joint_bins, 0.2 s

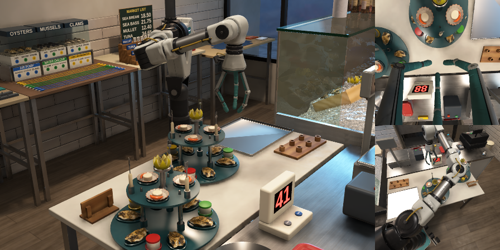R joints 89 83 -68 73 -97 110 134, 434 -623 297, -1 0 -100, 83 56 0, 36, tips 0 -24 200, 21 12 200, -21 12 199. Torso joints 477. Base. Camera 763 -2118 820, -30 88 -36, 95 31 -2

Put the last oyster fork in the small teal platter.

128 125 129 123 126 128 125 52 128 128 128 128 128 128 128 128 128 128 128 128 128
